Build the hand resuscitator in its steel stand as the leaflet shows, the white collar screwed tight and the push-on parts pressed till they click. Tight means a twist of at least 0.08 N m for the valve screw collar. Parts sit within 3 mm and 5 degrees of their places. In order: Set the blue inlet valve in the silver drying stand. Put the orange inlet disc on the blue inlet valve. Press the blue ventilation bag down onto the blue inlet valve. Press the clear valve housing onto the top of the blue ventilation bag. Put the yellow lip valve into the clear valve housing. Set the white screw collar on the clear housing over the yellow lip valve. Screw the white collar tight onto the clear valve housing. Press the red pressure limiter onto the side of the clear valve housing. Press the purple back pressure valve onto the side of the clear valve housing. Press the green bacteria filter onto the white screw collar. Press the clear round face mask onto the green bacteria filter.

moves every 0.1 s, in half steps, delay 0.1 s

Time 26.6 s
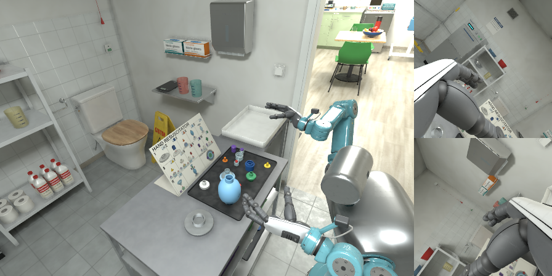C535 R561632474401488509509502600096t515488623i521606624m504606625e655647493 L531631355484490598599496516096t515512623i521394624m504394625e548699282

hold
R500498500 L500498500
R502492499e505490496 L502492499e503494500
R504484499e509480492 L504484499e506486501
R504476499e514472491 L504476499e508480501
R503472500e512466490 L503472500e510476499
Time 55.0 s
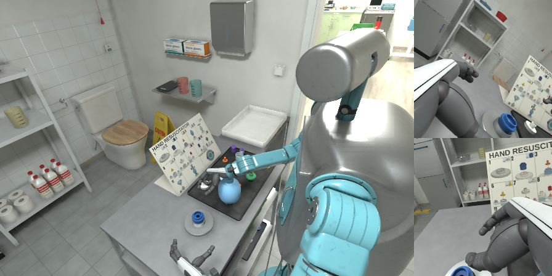C535 R482698428440563451436500577022t515521624i515572625m506544574e597669453 L472710368519517597598500481096t515525615i521381616m504380617e522659275

R543488600501520498500t500504500e550478537
R542494602500520500500t500504499i500495499m500500499
R542498602500520500500t499500500i500499500m499500500
R543506600501520498500t500502500i500498500m500500499
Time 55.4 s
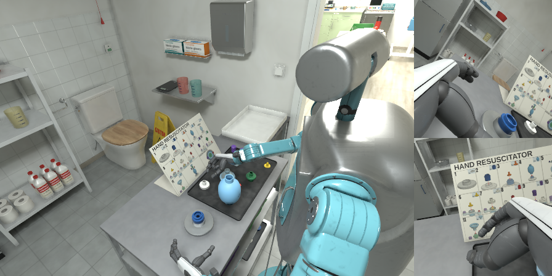C535 R492695452433564461450500586014t516526624i516567625m506544574e610663463 L472710368519517597598500481096t515525615i521381616m504380617e522659275

R543512600501522498500t501507499i501494499m500500498e538476520
R543520600500522497500t500501500i500499500m500500501
R543528598500520497500t499498501i499503501m500500501
R541536596501520498500t499496501
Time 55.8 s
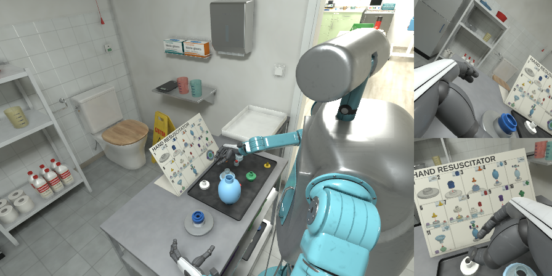C535 R500697471430565470462501592009t516529623i516564625m506543573e616659466 L472710368519517597598500481096t515525615i521381616m504380617e522659275

R541540593501520498500
R539544592501522498500e510500495
R538546591503522497500
R538548591503520497500
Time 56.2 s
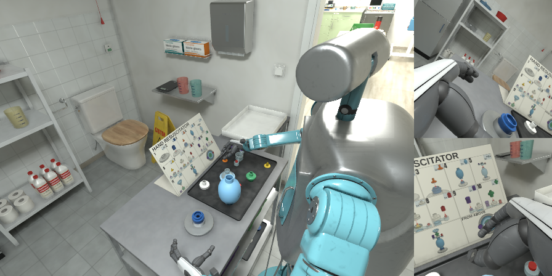C535 R510707495427566483478501598015t515526624i515568626m506544574e620658466 L472710368519517597598500481096t515525615i521381616m504380617e522659275

R536548589501520498500
R530550584501520498500
R522552572501518498500
R509548550501512498500
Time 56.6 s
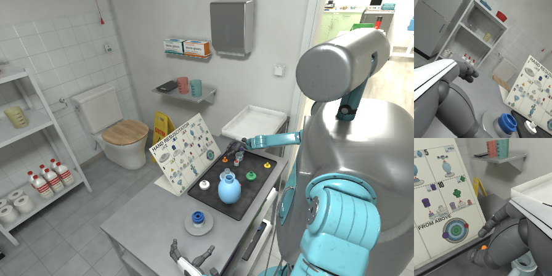C535 R516716512426567492490500600015t515526624i515568626m506544574e617660464 L472710368519517597598500481096t515525615i521381616m504380617e522659275

R496542529501506498500
R494524513
R497508503500502500500
hold
